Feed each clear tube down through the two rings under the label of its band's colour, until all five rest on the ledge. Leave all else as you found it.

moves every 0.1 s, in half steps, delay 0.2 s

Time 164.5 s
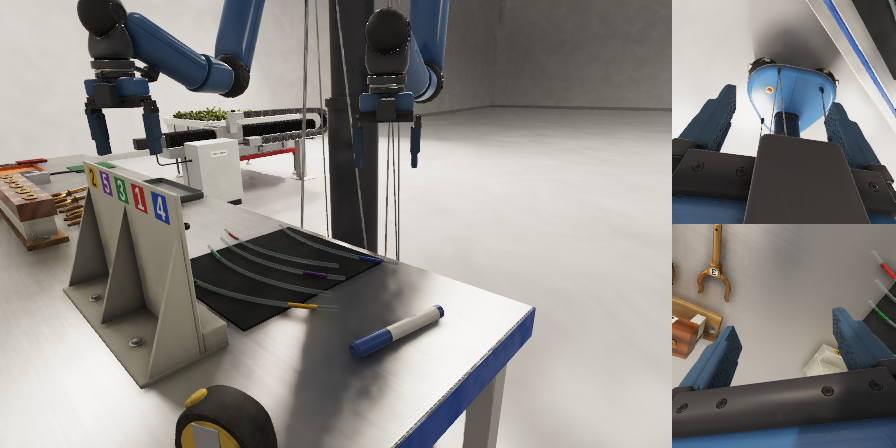C519 R405529440500600500599500486094e438495508 L524539441500600500401500514094e555502512

hold
B502502500
B506509500
B511518500
B516526500
B521533501
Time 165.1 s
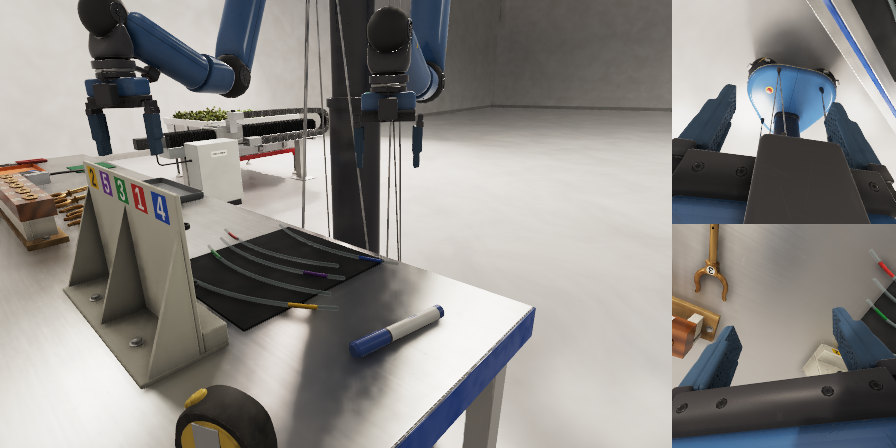C519 R407529437501600500599499486094e441495505 L527538439500600500401501514094e558502509

B526540501
B529545501
B532548501
L500500500 B533550500
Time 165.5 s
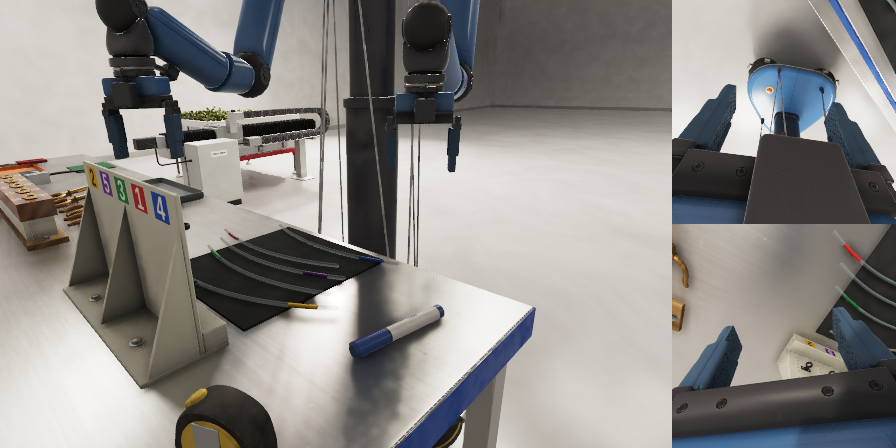C519 R424529423500600500599500486094e457495492 L544539425500600500401500514094e574502496

B534552500
B533552501
B532550501
B529546501
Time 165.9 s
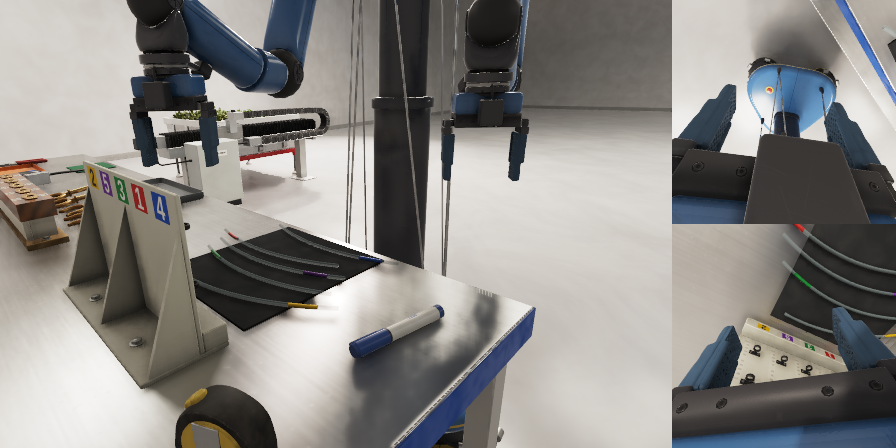C519 R445529405500600500599500486094e478495474 L565539407500600500401500513094e595502478

B527541501
B523535500
B518528500
B513520500
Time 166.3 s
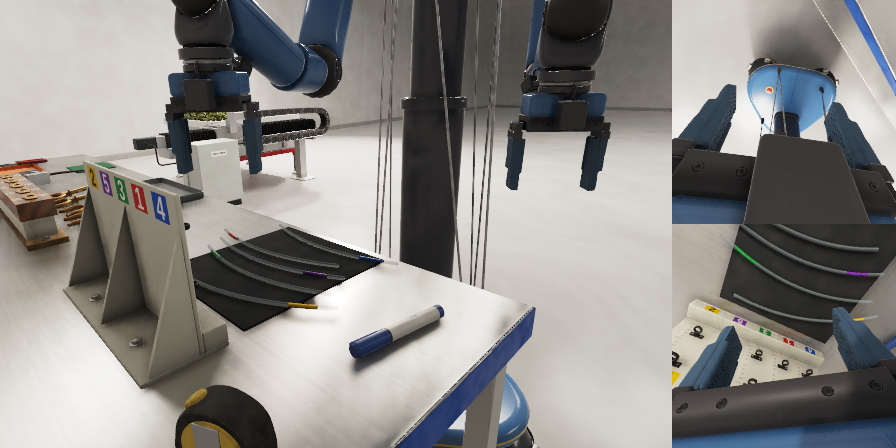C519 R463529390500600500599500486094e495495459 L582539392500600500401500513094e611502463

B508512500
hold
hold
hold
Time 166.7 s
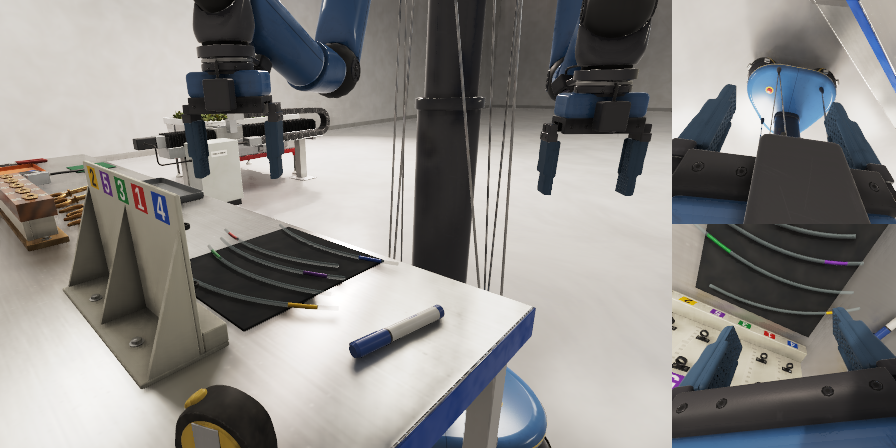C519 R468529385500600500599500486094e500495454 L588539387500600500401500513094e617502459

hold
hold
hold
R509500507500514500460 L486494490498510505500
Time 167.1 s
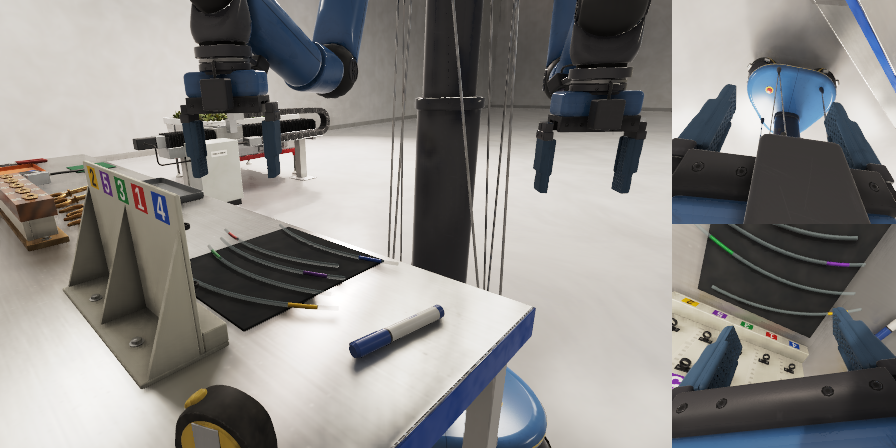C519 R467529386500600500599500486094e500495455 L587539388500600500401500513094e617502459

R516504520500530500460 L463488481493522511500
R520510531500546500460 L444480474489534517500
R524516538500558500500 L428474465485544523500
R529518538500562500460 L422472462485546524500
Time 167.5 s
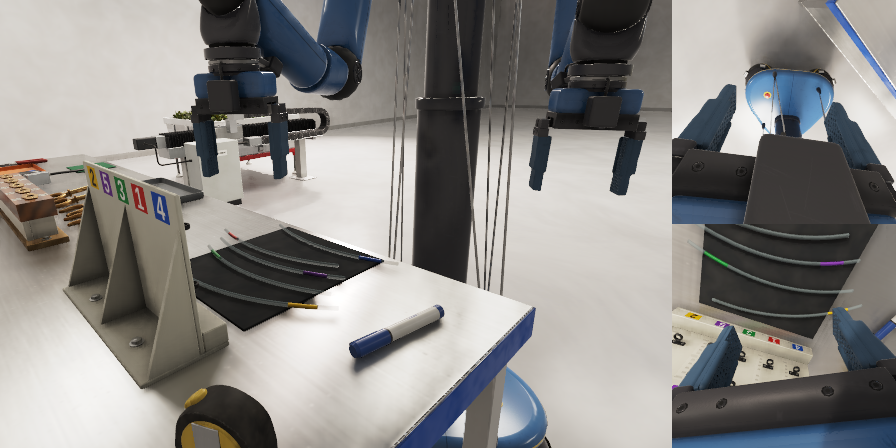C519 R471531389500600500594500465086e502497458 L580537384492600496404493529094e615501456

R530520536500564500460 L422474462485546524500
R529524534500564500465 L424474461486548526500
R527528535500564500500 L422472462486548526500
R525530534500564500500 L422470462484546525500
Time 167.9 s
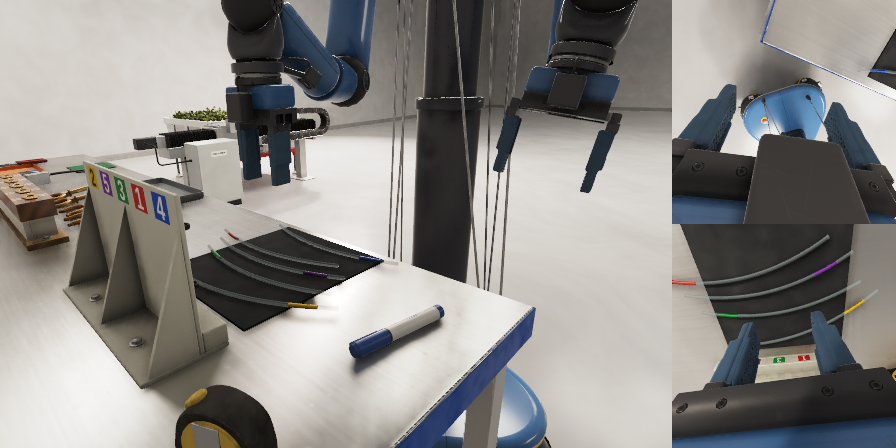C519 R477535398500600500566500425040e507501468 L562531376471595492424482562094e612499449

R525530534499564498500 L421470465484546525500
R525532534499564498500 L422470467485548524500
R524534532500564500500 L424470466485548524500
R524534530500562500500 L426472465486546526500
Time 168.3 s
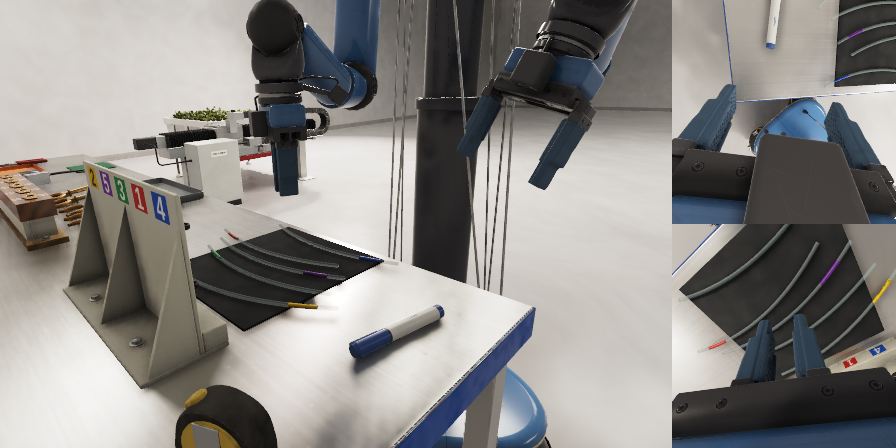C519 R483542405500600500522500403022e512503477 L545524368451587496455479587094e607495439

R523536528500562500500 L426472465484546527500
R520540527500564500500 L426470467484548525500
R518540525500564500500 L427470469485546524500
R516540522499562498500 L430470470485544524500
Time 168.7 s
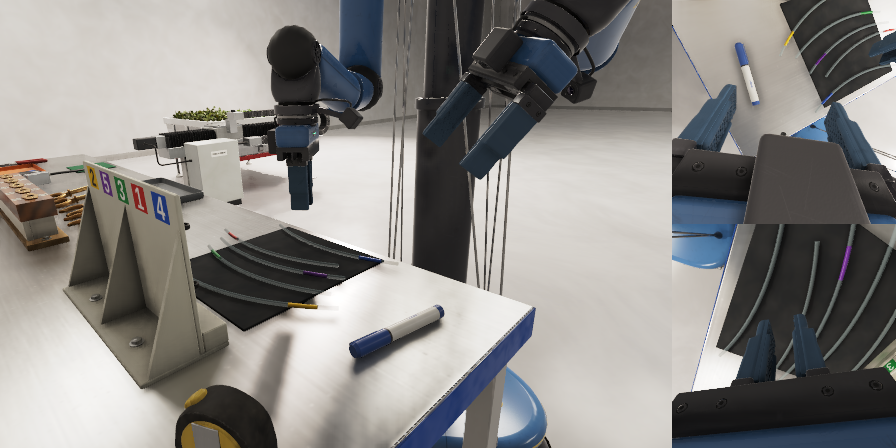C519 R488551412500600500474500404022e515504486 L528518360436576508494485599094e600486427

R513542519499558498500 L432472471487544522500
R509538514500546500500 L444478476488536519500
R506532506500534500500 L459482481490526514500
R503520503500518500500 L477490489495516508500
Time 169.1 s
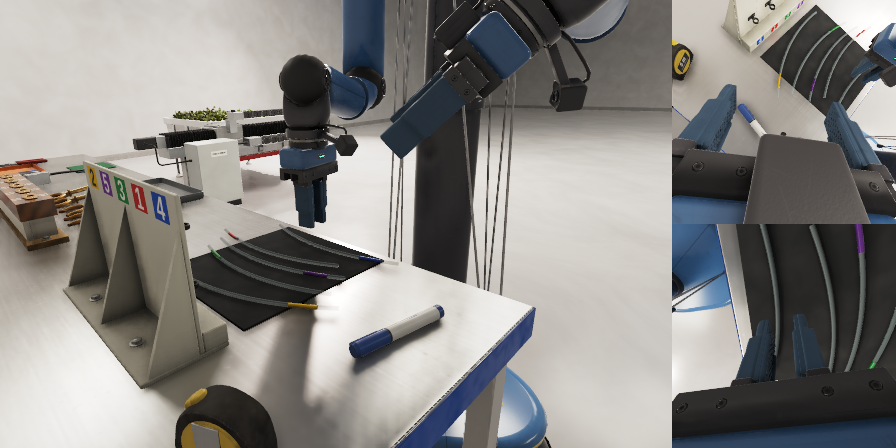C519 R490560416500600500436500423022e517504491 L513512354429566523527496596094e592470412

R501506504500506500500
hold
hold
hold
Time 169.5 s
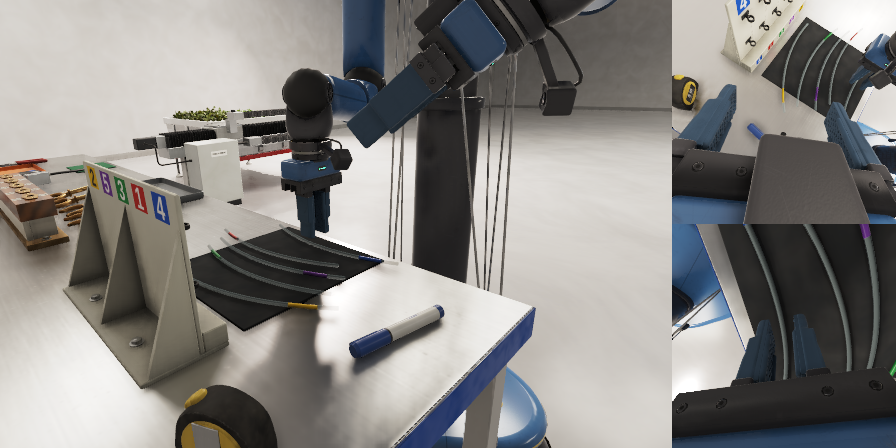C519 R491562416500600500430500429022e518504491 L510511353428564526534500594094e589463408

L500500500
R502504499
R506516500
R507524502
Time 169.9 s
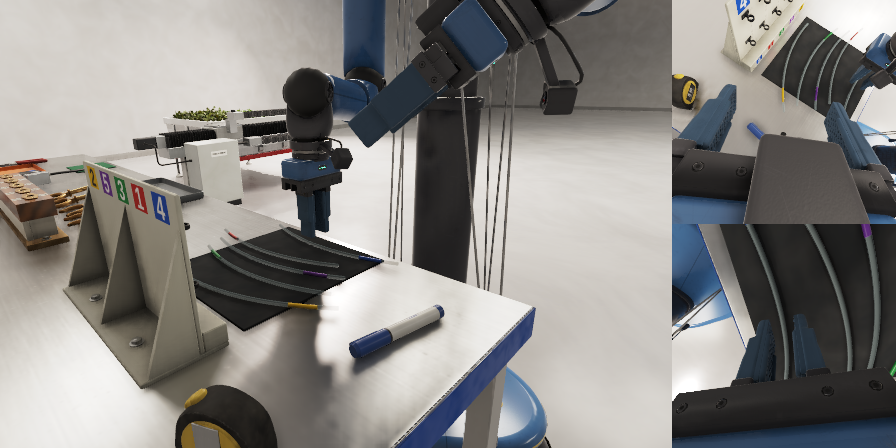C519 R491563416500600500430500429022e518504492 L511511353428564526534500594094e589463408

R504524501
R503520501
R500514500
R500510500
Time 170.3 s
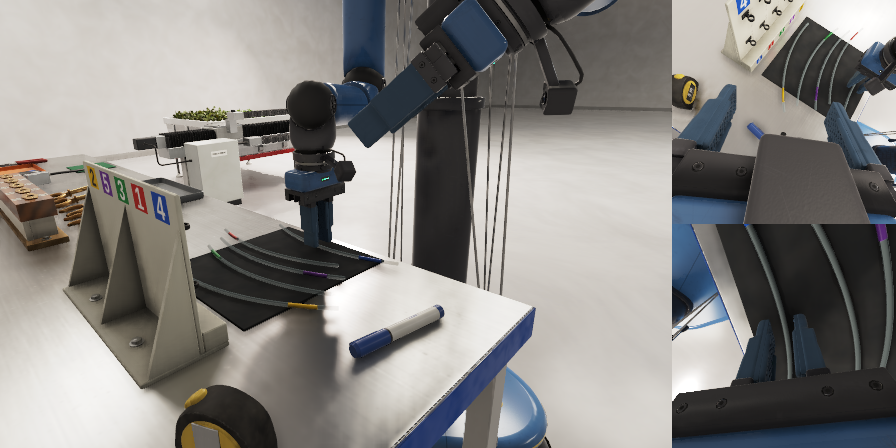C519 R492568416500600500430500429022e518504492 L511511353428564526534500594094e589463408

hold
hold
R500500500500500500478
hold
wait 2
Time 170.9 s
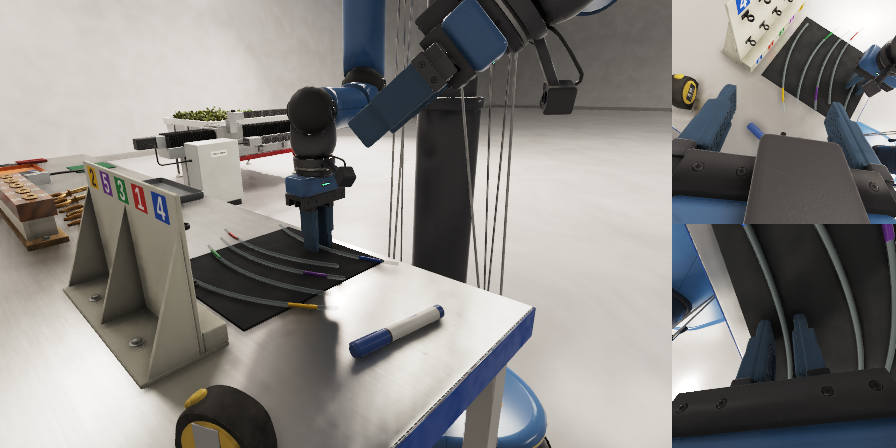C519 R492569416500600500430500429022e518504492 L511511353428564526534500594094e589463408

hold
hold
R500492500
R499470498
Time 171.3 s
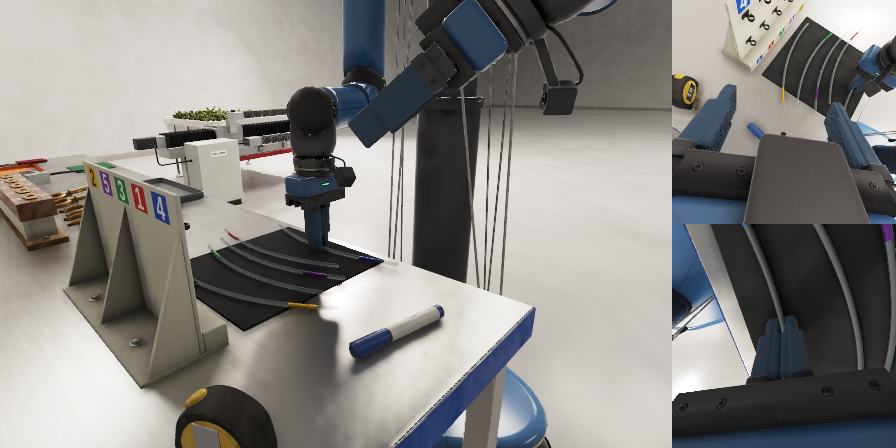C519 R492569416500600500430500429005e518504492 L511511353428564526534500594094e589463408

R497444492493502498500
R496416482476506492500
R494400472464510488500
R489396459457512486500
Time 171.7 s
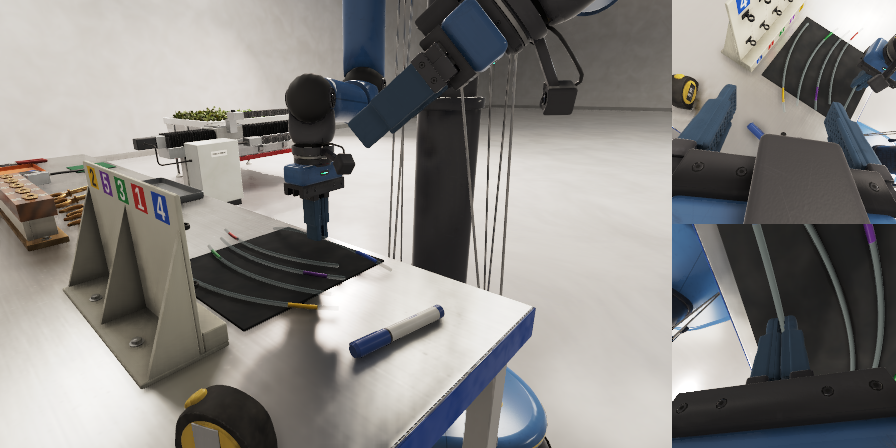C519 R492560415502600495429498430005e518504494 L511511352428564526534500594094e589463408

R486396450453512483500
R482398438451512484500
R479404431451512484500
R477410425451512484500
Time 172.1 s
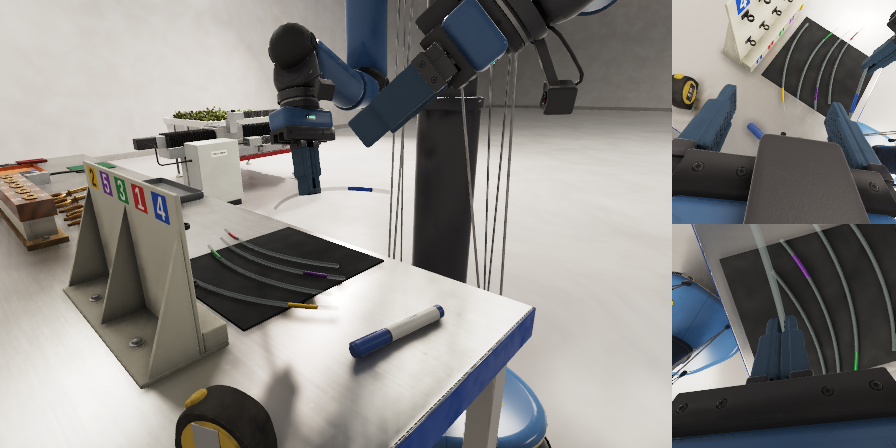C519 R489537405511592462422484440005e520504495 L511511353428564526534500594094e589463408

R473414420451512484500
R470418417451512484500
R467424414450512484500
R464428411450512484500
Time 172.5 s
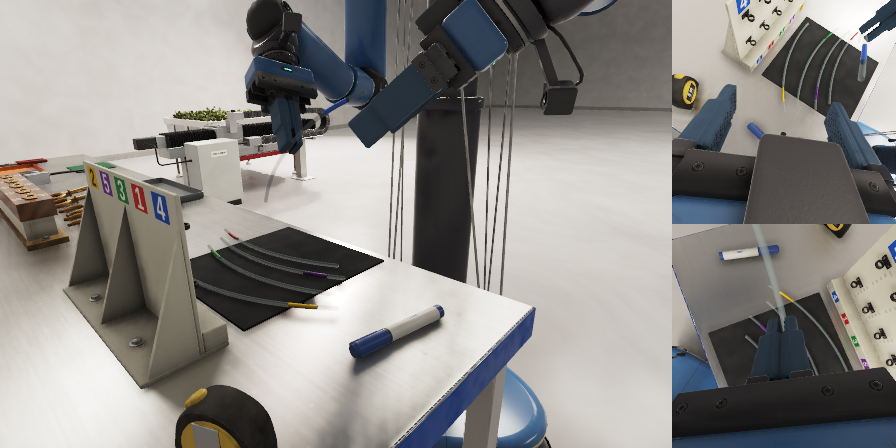C519 R484517388517570430414475455005e517504489 L511511353428564526534500594094e589463408

R460434408450512484500
R455444406451512484500
R455458410454512485500
R458472424462510488500
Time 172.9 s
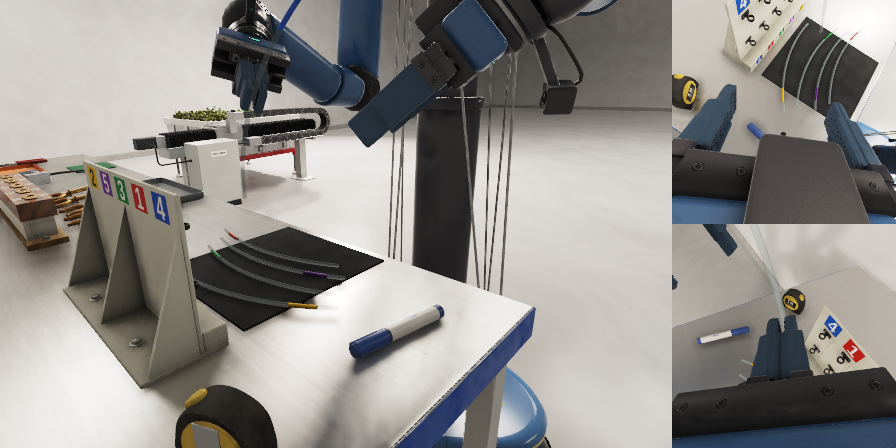C519 R475501368516537408408473473005e511503481 L511511353428564526534500594094e589463408

R462486442471508491500
R468496458485506495500
R478500474495504498500
hold
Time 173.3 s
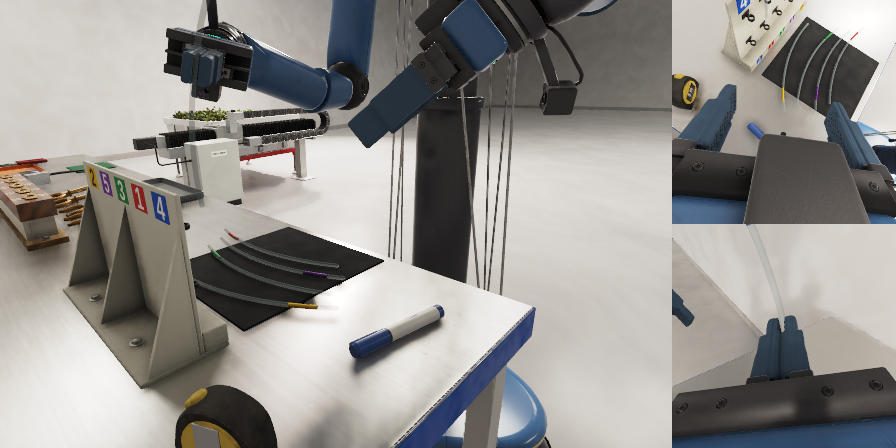C519 R466496352512511401404476486005e505502473 L510511352428564526534500594094e589463408

hold
R503500501
hold
R500500500
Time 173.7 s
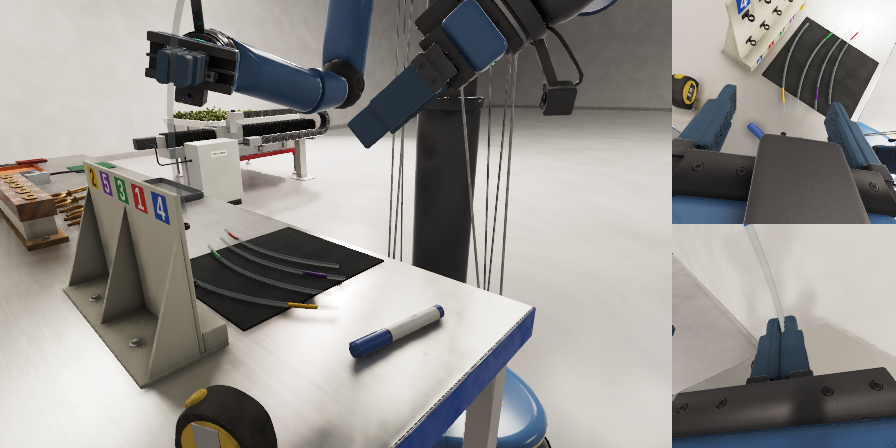C519 R464496350511509401404476487005e504501472 L511511353428564526534500594094e589463408

hold
R497504499
R496508495
R495514493
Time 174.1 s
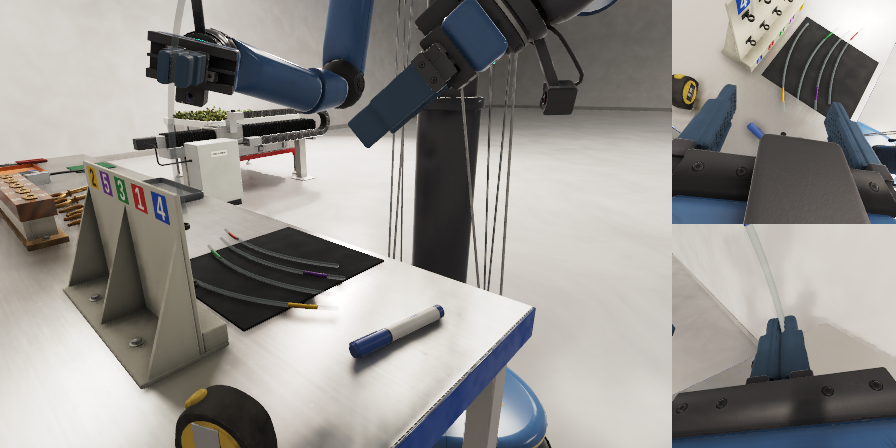C519 R463496350511509401404476487005e504501472 L511511353428564526534500594094e589463408

R499518496
R501528502498500501500
R504538505496500501500
R505546507494498502500
